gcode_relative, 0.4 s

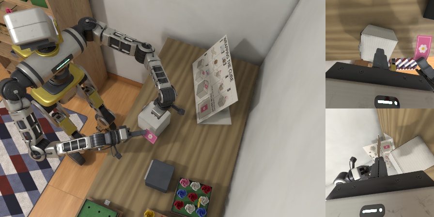R 544 24 176, 56 79 -23, -33 -4 -94, 0. L 549 147 180, -14 1 -99, -4 -100 0, 0. Base. Camera 872 -334 1290, -26 41 -88, 80 60 4

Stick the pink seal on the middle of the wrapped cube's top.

T1 G91 G1 X-36.9 Y74.4 Z8.8 A-0.8 B4.6 C-5.6 S0.0
